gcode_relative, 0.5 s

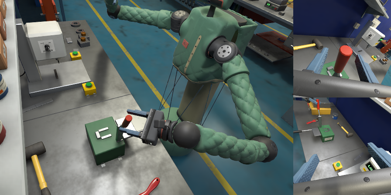R 668 -189 528, 53 70 -47, 83 -34 44, 110. L 824 458 327, 65 -74 -18, -69 -67 28, 62. Camera 1016 829 851, -41 -59 -69, -87 48 11

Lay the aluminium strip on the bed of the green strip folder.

T1 G91 G1 X1.9 Y0.1 Z0.1
T2 G91 G1 X55.2 Y-40.6 Z62.0 A6.8 B5.9 C9.3 S62.1
